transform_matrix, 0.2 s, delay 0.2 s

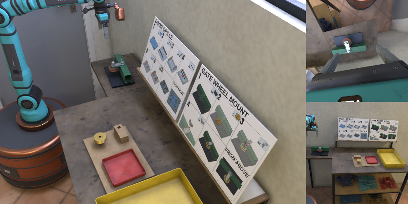R 561 -195 276, 0 0 -100, 0 100 0, 110. Base. Camera 186 -1787 1123, 30 70 -65, 92 -39 0
matrix: -1.000 0.001 -0.001 0.561 0.001 1.000 -0.003 -0.195 0.001 -0.003 -1.000 0.276; gripper: 0.110
base: 0.000 0.000 0.000

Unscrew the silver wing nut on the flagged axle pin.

matrix: -1.000 0.001 -0.002 0.561 0.001 1.000 -0.001 -0.197 0.002 -0.001 -1.000 0.276
base: 0.007 -0.094 0.001
